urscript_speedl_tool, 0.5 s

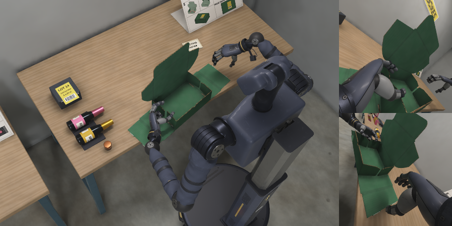R 339 1602 1271, -17 98 -2, -98 -17 1, 73, tips 15 4 124, 21 92 125, 4 93 125, -12 95 122, -27 92 108. L 47 1638 1009, 71 10 70, 68 14 -72, 58, tips 22 -13 124, 24 -85 125, 8 -86 125, -10 -41 65, -21 -39 59. Base. Camera 2502, 3 86 52, 100 -4 0

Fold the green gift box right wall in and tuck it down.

speedl(in_tool([-0.043, 0.061, 0.052, 0.21, -0.04, 0.51]), a=5) # right
rq_move(108) # right
set_thumb([0.000, 0.019, 0.000]) # right
set_index([0.000, -0.014, 0.000]) # right
set_middle([0.000, -0.008, 0.000]) # right
set_ring([0.000, -0.017, 0.000]) # right
set_little([0.000, -0.006, 0.000]) # right
speedl(in_tool([0.000, 0.000, 0.000, 0.00, 0.00, 0.00]), a=5) # left
rq_move(90) # left
set_thumb([0.000, 0.000, 0.000]) # left
set_index([0.000, 0.000, 0.000]) # left
set_middle([0.000, 0.000, 0.000]) # left
set_ring([0.000, 0.000, 0.000]) # left
set_little([0.000, 0.000, 0.000]) # left
set_base([0.000, 0.000, 0.000])
